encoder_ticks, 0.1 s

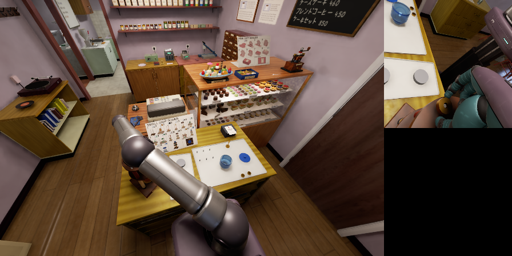R joints -42 67 -29 46 13 106 156, 543 245 325, 0 0 -100, -71 -70 0, 20, tips 14 22 124, 16 71 126, 6 44 65, -10 41 57, -22 41 52. Torso joints 908. Base. Camera 21 132 978, 68 -22 -70, -30 -95 0
1568,2809,1718,2571,2197,3255,3825,20,14,22,124,16,71,126,6,44,65,-10,41,57,-22,41,52,908,0,0,2048

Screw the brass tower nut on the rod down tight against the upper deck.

1569,2809,1718,2571,2197,3255,3823,21,14,22,124,15,71,125,6,44,71,-10,41,62,-21,39,56,908,0,0,2048
